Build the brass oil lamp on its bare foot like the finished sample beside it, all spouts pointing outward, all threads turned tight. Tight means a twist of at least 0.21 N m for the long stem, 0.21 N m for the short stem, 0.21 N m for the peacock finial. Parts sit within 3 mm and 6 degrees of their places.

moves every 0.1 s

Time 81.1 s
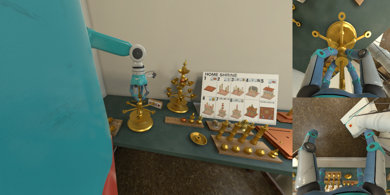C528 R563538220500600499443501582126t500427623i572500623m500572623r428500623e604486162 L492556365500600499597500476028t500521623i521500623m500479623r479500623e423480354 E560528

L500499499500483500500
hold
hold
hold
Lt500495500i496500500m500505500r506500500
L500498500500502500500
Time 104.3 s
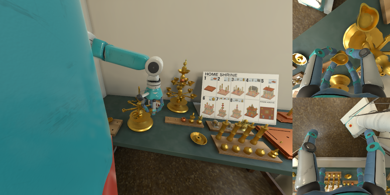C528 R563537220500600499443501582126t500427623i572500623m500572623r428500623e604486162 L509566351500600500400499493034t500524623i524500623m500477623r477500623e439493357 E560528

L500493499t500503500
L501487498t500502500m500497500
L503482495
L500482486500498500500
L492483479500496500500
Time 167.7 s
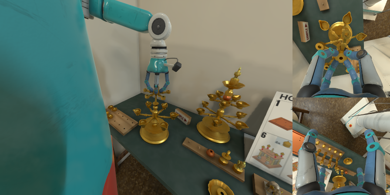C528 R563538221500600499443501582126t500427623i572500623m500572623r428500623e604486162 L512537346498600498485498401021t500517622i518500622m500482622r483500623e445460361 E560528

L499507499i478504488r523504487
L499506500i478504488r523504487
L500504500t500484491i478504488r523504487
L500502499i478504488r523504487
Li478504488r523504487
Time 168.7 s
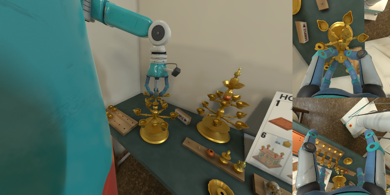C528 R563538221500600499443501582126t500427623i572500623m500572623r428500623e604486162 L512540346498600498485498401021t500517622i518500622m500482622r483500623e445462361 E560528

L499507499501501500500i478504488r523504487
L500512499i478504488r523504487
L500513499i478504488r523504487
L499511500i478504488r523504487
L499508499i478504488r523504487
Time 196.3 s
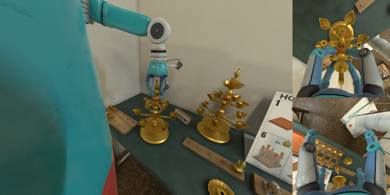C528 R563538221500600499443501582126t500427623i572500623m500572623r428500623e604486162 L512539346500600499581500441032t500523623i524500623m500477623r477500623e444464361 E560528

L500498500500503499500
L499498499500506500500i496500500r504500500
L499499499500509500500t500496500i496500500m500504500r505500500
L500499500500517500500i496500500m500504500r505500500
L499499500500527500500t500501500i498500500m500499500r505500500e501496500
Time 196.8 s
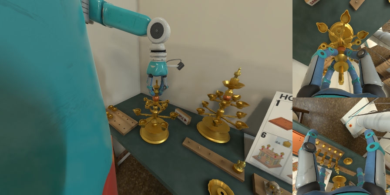C528 R563538221500600499443501582126t500427623i572500623m500572623r428500623e604486162 L512539346500600499566499425024t500518623i519500623m500481623r481500624e444464361 E560528

L499499500500541500500t500496498i493500497m500507497r507500497
L500499500501552500500t500490495i486500493m500514493r514500492
L500500500501557500500t500486493i480500489m500520489r520500488
L500499500500557500500m500519490
L500498500500557500500
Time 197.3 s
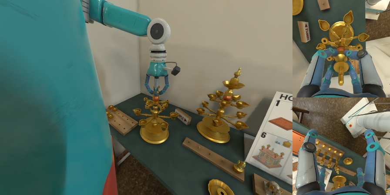C528 R563538221500600499443501582126t500427623i572500623m500572623r428500623e604486162 L512539346500600500474500403021t500517622i518500622m500483622r483500623e444463361 E560528

L500498500500558500500m500518491
L500498500500558500500
L500498500500558500500
L500498500500558500500e502496500
L500499500500558500500
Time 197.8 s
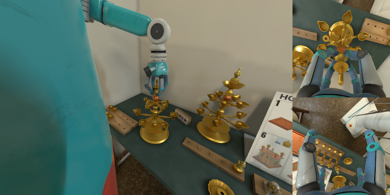C528 R563538221500600499443501582126t500427623i572500623m500572623r428500623e604486162 L512539346500600499402500479021t500517622i518500622m500483622r483500622e444463361 E560528

L500498499501557500500
L499498499501557500500
L499499500500558500500
L499498500500558500500
L499498500500558500500
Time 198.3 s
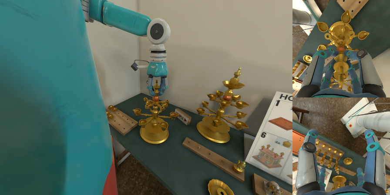C528 R563538221500600499443501582126t500427623i572500623m500572623r428500623e604486162 L512539346500600500436500577021t500517622i518500622m500483622r483500622e444463361 E560528

L499499500500558500500
L499499500500557500500
L499498500500557500500e501495500
L499498500501558500500
L499499500501558500500
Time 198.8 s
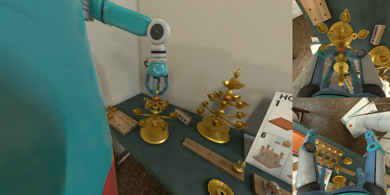C528 R563538221500600499443501582126t500427623i572500623m500572623r428500623e604486162 L512539346500600500529500596021t500517622i518500622m500483622r483500622e445462361 E560528

L499499500500558500500
L499498500500558500500
L499498500500557500500
L499499500500555500500
L499499500500545500500
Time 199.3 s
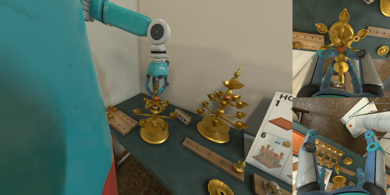C528 R563538221500600499443501582126t500427623i572500623m500572623r428500623e604487162 L512539346500600499599500512021t500517622i518500622m500483622r483500622e445462361 E560528

L499498500500532500500
L499498500500517500500
L500499500500506499500
hold
hold
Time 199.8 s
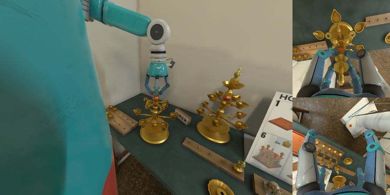C528 R563538221500600499443501582126t500427623i572500623m500572623r428500623e604486162 L512539346500600499599500490021t500517622i518500622m500483622r483500622e445462361 E560528

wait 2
L500498500500499500500t500494497i491500496m500509496r510500495
L500498500500497500500t500499500i499500500m500501500r501500500
L500498500500489500500t500502500i501500500m500499500r499500500
L500499500500479500500t500503500i503500500m500498500r498500500
L499499500500464500500m500498500r498500500
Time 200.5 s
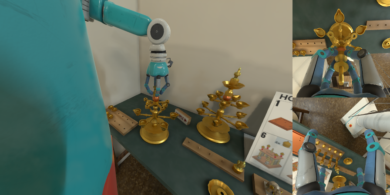C528 R563538221500600499443501582126t500427623i572500623m500572623r428500623e604486162 L512539346500600500600500502024t500519622i519500623m500481623r481500623e445462361 E560528

L499499499500451500500e500498500
L499499499500446500500
L500499500500445500500i501500500r499500499
L499499500500444500500t500501500i501500500m500499500r498500500
L499499500500444500500t500502500i502500500m500498500
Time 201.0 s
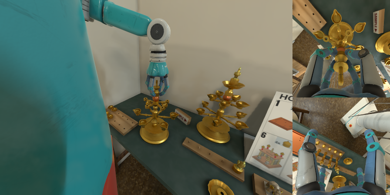C528 R563538221500600499443501582126t500427623i572500623m500572623r428500623e604486162 L512539346500600500548500588028t500521622i521500623m500479623r479500623e444462361 E560528

L499499499500445500500r498500500
L500499499500445500500t500502501
L500499499500444500500m500499500r499500500e502499500
L499499500500444500500
L499498500500445499500
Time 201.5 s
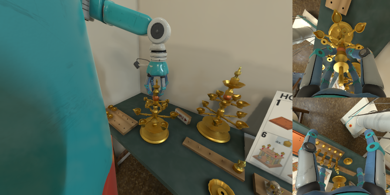C528 R563537221500600499443501582126t500427623i572500623m500572623r428500623e604486162 L512539346500600500448500585033t500523623i523500623m500477623r477500623e445462361 E560528

L499498500500445500500
L499499500499444500500
L500499499499444499500
L500499499500445500500
L499499500500445500500e502498500
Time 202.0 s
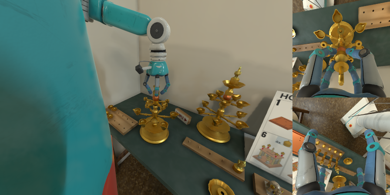C528 R563537221500600499443501582126t500427623i572500623m500572623r428500623e604486162 L512539346500600499400501508033t500523623i523500623m500477623r477500623e444463361 E560528

L499498500500445500500
L499498500500444500500
L499499499500444500500
L500499499500445500500
L500499499500445500500
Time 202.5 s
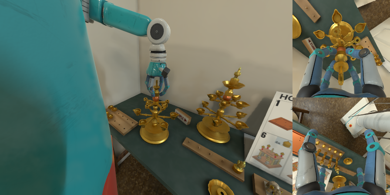C528 R563538221500600499443501582126t500427623i572500623m500572623r428500623e604486162 L512539346500600500452500412033t500523623i523500623m500477623r477500623e444463361 E560528

L500499500500444500500
L499499500500445500500
L499499500500445500500
L499498499500444499500e501498499
L500498499500446499500
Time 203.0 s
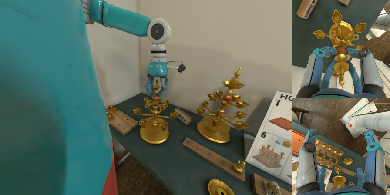C528 R563537221500600499443501582126t500427623i572500623m500572623r428500623e605486162 L512539346500600500553500415033t500523623i523500623m500477623r477500623e444463361 E560528

L500498500500456500500
L499499500500469500500
L499499500500483500500
hold
hold
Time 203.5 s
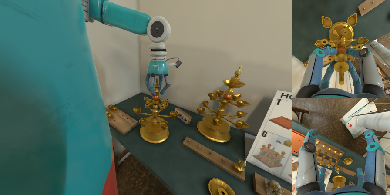C528 R563536221500600499443501582126t500427623i572500623m500572623r428500623e605486162 L512538346500600500587500451033t500523623i523500623m500477623r477500623e444463361 E560528

hold
L499499499500501500500t500495500i496500500m500505500r504500500
L499499499500503500500
L499499499500506500500t500495500r505500500
L499499500500509500500t500495500i496500500m500505500r505500500
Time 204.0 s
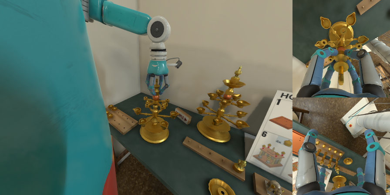C528 R563536221500600499443501582126t500427623i572500623m500572623r428500623e605486162 L512538346500600500584500445024t500519623i520500623m500481623r481500623e444463361 E560528

L500499500500517500500t500495500i496500500m500501500r505500500
L500499500500527500500t500500499r501500500
L499499500500540500500t500495497i494500497m500508496r508500496
L499499500500549500500t500489494i487500493m500517492r515500492
L499499500500553500500t500485492i481500489m500522488r521500488
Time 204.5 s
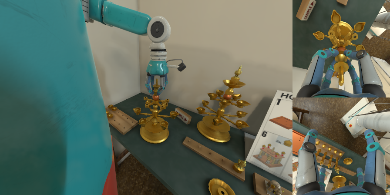C528 R563536221500600499443501582126t500427623i572500623m500572623r428500623e605486162 L512538346500600499530499405021t500517623i517500622m500483623r483500623e444463361 E560528

L499499500500554500500
L499498500500554500500m500520489
L499498500500555499500t500486493
L499498500500555499500t500488494i485500492m500517491r517500491e502496499
L500498500501554500500t500490496i488500495m500514494r514500494
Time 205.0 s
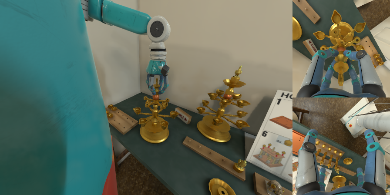C528 R563536221500600499443501582126t500427623i572500623m500572623r428500623e605485162 L512538346500600499441500419020t500517623i517500622m500483623r483500622e444462361 E560528

L500498500501554500500i488500494m500514493
L500498500500554500500r514500493
L500499500500554500500
L500499500500555500500
L500499500500555500500
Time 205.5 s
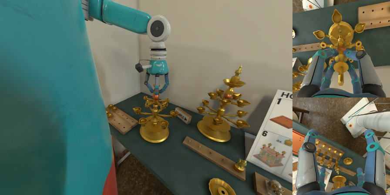C528 R563536221500600499443501582126t500427623i572500623m500572623r428500623e605485162 L512537346500600500402500519021t500517623i517500622m500483623r483500623e444462361 E560528

L500499500500554500500
L500499499500554500500e502497500
L500499499500554500500
L500499499500554500500
L500498499500554500500t500489495i487500494m500515493r515500493
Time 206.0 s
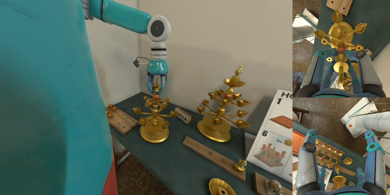C528 R563536221500600499443501582126t500427623i572500623m500572623r428500623e605485162 L512537346500600500464500593021t500517623i517500622m500483623r483500623e444461361 E560528

L500499499500554500500t500489494i486500493m500516492r516500492
L499499499500555500500
L499498499500555500500t500488494i485500492m500517491r517500491
L499499499500554500500t500487494i484500492m500518491
L499499499500554500500e502496500
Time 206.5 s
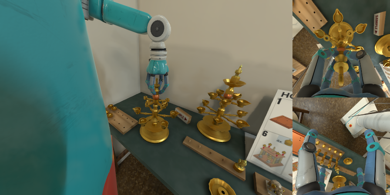C528 R563536221500600499443501582126t500427623i572500623m500572623r428500623e605485162 L512538346500600500562500579020t500517623i517500622m500483623r483500623e444461361 E560528

L499498500500554500500
L499499500500554500500t500487493i483500491m499519490r519500490
L499499500500553500500
L499499500500544500500
L499499500500531500500
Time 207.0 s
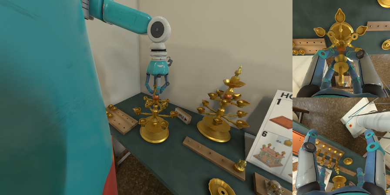C528 R563536221500600499443501582126t500427623i572500623m500572623r428500623e605485162 L512538346500600500600500505020t500516623i517500622m500483623r483500623e445461361 E560528

L499498500500517500500
hold
hold
L499498500500499500500t500490495i487500494m499515493r514500493
L499498500500496500500t500497499i495500498m500505498r505500498
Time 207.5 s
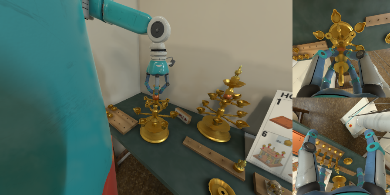C528 R563536221500600499443501582126t500427623i572500623m500572623r428500623e605485162 L512538346500600499600500490020t500517623i517500622m500483623r483500623e445461361 E560528

L499498500500489500500t500501500i501500500m500499500r499500500
L500499500500479500500t500502500i502500500m500498500r498500500
L500499500500464500500t500503500i503500500m500497500r497500500
L499499499500451500500t500504500i504500500m500496500r497500500
L499499499501446500500
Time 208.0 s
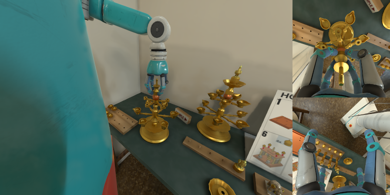C528 R563536221500600499443501582126t500427623i572500623m500572623r428500623e605485162 L512538346500600499586500551029t500521623i521500623m500478623r479500623e444461361 E560528

L499499499501445500500r498500500
L500499499500444500500e502498500
L500499500500444499500t500501500
L500498500500445499500
L499499500500445500500
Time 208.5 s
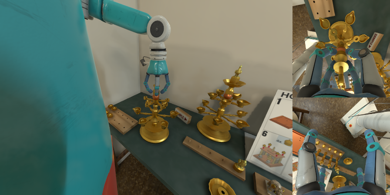C528 R563536221500600499443501582126t500427623i572500623m500572623r428500623e605485162 L512538346501600500509500600032t500523623i522500623m500477623r477500623e444461361 E560528

L499499500500445500500
L500499500500444500500
L499499499499444500500i501500501
L499499499499445500500
L499498500500445500500
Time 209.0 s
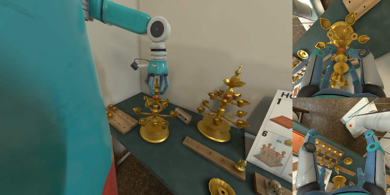C528 R563536221500600499443501582126t500427623i572500623m500572623r428500623e605485162 L512538346500600499412500548033t500523623i524500623m500477623r477500623e444462361 E560528

L500498500500445500500e502498500
L500499499500445500500
L500499500500444500500
L499499500500444500500
L499499500500445500500
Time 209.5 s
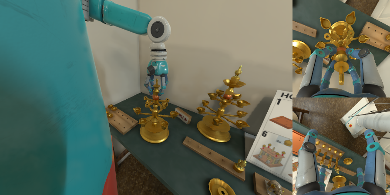C528 R563536221500600499443501582126t500427623i572500623m500572623r428500623e605485162 L512538347500600500410500457033t500523623i524500624m500477623r477500623e444462361 E560528

L499499499500445500500
L499499499500444500500
L499499499500444500500
L499498499500445500500e500498500
L500498500500445500500
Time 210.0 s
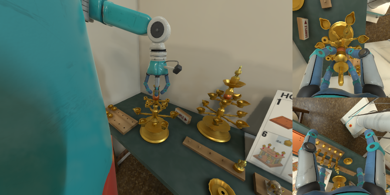C528 R563536221500600499443501582126t500427623i572500623m500572623r428500623e605486162 L512538346500600499503499400033t500523623i524500624m500477623r477500623e444463361 E560528

L500499500500444500500
L499499500500444500500
L499499500500447500500
L499499499500457500500
L500499499501468500500
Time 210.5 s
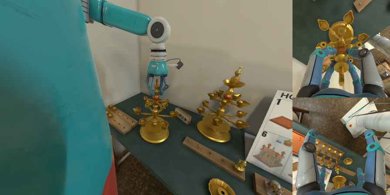C528 R563536221500600499443501582126t500427623i572500623m500572623r428500623e605486162 L512538346500600499582500442033t500523623i524500624m500477623r477500623e444463361 E560528

L500498499501483500500
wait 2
L499499500
Lt500495500i495500500m500505500r505500500
Li494500500
L500499500500502500500t500494500i494500500m500505500r505500500
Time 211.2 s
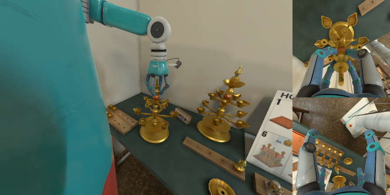C528 R563536221500600499443501582126t500427623i572500623m500572623r428500623e605486162 L512538346500600500587500450027t500520623i521500624m500480623r480500623e444464361 E560528

L500499500500505500500t500494500i494500500m500506500r506500500
L499499500500509499500t500499499i498500499m500502499r502500499
L499499500500518500500t500494497i491500496m500510496r510500496
L499499500500528500500t500489494i483500491m500517491r517500491
L500499500500539500500t500487493i482500490m500518490r519500490e502497500
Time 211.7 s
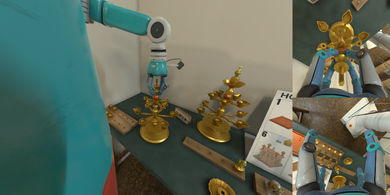C528 R563536221500600499443501582126t500427623i572500623m500572623r428500623e605486162 L512538346500600500569500428022t500518623i517500623m500483623r482500623e444464361 E560528

L499498499500549500500t500489495i486500493m500514493r515500493
L499498500500553500500t500490495
L499498500500554500500
L499498500500554500500
L499498500500555500500
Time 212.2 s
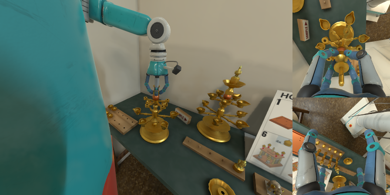C528 R563536221500600499443501582126t500427623i572500623m500572623r428500623e605486162 L512538346500600499479500402021t500517623i517500623m500483623r483500623e444463361 E560528

L499498500500555500500
L499498500500554500500e501496500
L499498500500554500500
L499498500501554500500t500489495i485500492m500514493r515500492
L499498500501554500500t500488494i483500491m500516492r517500491
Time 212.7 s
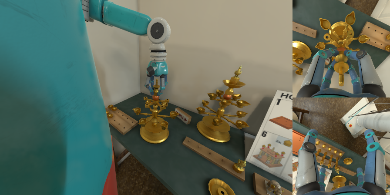C528 R563536221500600499443501582126t500427623i572500623m500572623r428500623e604486162 L512539346500600500405500467021t500517623i517500623m500483623r483500623e444462361 E560528

L499498500500554500500t500487493i481500489m500518490r519500489
L500498500500555500500t500486493i480500489m500519490r520500489
L500498500500555500500t500488494i483500491m500516491r517500491
L499498500500554500500t500490495i485501493m500514493r515501493
L500498500500554500500i486501493m500513493r514501493
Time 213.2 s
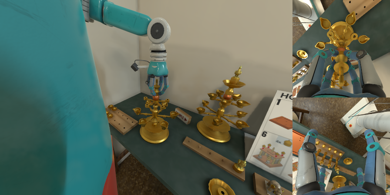C528 R563536221500600499443501582126t500427623i572500623m500572623r428500623e605486162 L512539346500600500423500564021t500517623i517500623m500483623r483500623e444463361 E560528

L500498500500554500500e502495500
L500498500500554500500i486501493r514501493
L500498500500555499500i486501493r514501493
L500498500500555499500i486501493r514501493
L500498500500554500500i485501492m500515493r515501492
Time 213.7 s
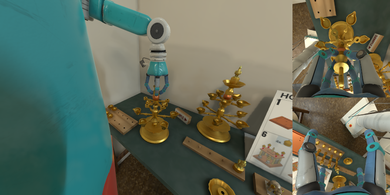C528 R563536221500600499443501582126t500427623i572500623m500572623r428500623e605486162 L512539346500600499505501600021t500517623i517500623m500483623r483500623e444461361 E560528

L500498500501554500500i486501493m500514494r514501493
L500498500501554500500i485501493m500515493r515501492
L500498500500554500500t500488494i483501491m500517491r517501491
L500498500500554500500t500487493i481501490m500519490r519501489
L500498500500553500500t500486493i480501489m500520489r520501489
